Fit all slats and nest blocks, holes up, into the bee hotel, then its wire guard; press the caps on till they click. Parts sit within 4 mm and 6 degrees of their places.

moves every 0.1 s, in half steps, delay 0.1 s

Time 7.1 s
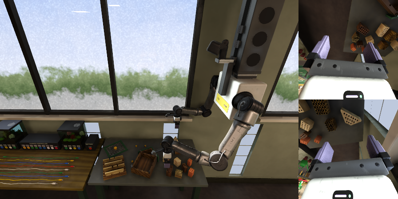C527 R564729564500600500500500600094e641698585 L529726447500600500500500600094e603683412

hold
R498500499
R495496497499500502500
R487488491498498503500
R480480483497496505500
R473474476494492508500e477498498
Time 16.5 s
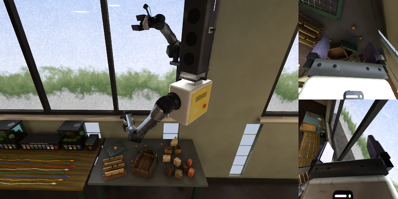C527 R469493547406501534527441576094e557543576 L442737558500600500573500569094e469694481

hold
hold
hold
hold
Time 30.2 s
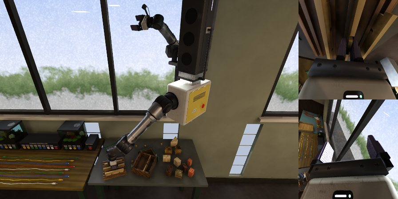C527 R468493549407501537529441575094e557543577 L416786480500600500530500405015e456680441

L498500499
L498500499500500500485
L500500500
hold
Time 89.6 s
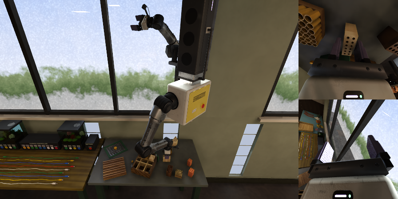C527 R468493549407501537529441575094e557543577 L538783509500600500496500400039e485704455

hold
L500500500
L498500499500500500461
hold
hold
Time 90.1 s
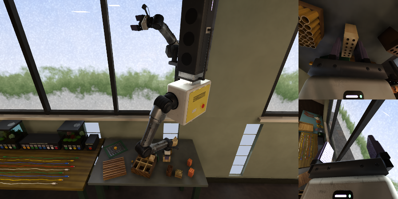C527 R468493549407501537529441575094e557543577 L538784509500600500496500400039e486704455

hold
hold
hold
L500498500
L500484500
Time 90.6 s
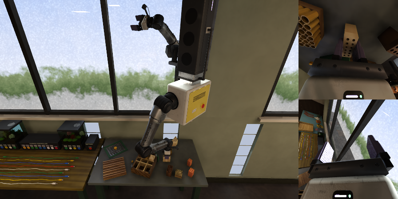C527 R468493549407501537529441575094e557543577 L538784509500600500496500400028e486704455

L500466500
L497438500500498500500
L494414498500496500500
L480404493500490500500
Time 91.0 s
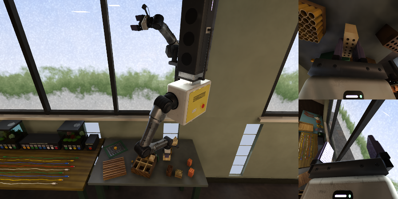C527 R468493549407501537529441575094e557543577 L537777509500600500497500400028e484703454

L462408488500482500500
L444426482500472500500
L432444478500466500500
L429464476500464500500
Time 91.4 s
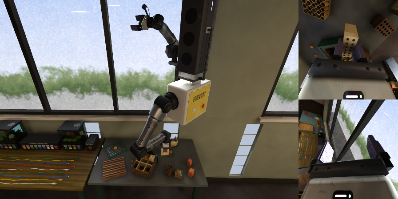C527 R468493549407501537529441575094e557543577 L530758507500600500509500400028e476698447

L429476476500464500500e459456458
L426488476500462500500
L424494475500462500500
L427498475500464500500
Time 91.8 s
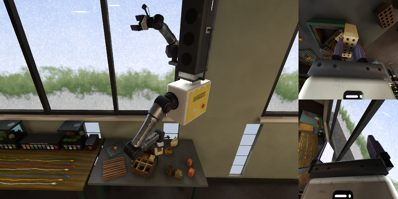C527 R468493549407501537529441575094e557543577 L515752501500600500535500406028e468688437

L429500476500464500500
L426502476500462500500
L427504475500462500500
L427504475500464500500
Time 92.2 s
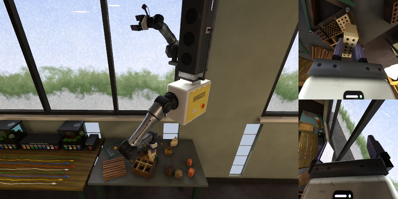C527 R468493549407501536529441575094e557543577 L500752496500600500559500419028e462679429

L427504475500464500500
L426504476499464502500
L426506476499464502500
L426510476500462500500
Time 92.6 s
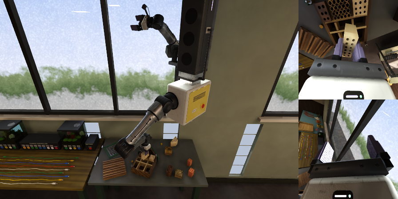C527 R468493549407501536529441575094e557543577 L485753491500600500578500438028e458670423

L429514476500464500500
L438522480500468500500
L450530484500474500500
L473530490500486500500
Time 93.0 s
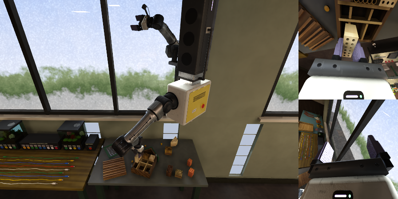C527 R468493549407501537529441575094e557543577 L470756486500600500592500460028e456664420

L491524496
L500514500500500500500
hold
hold
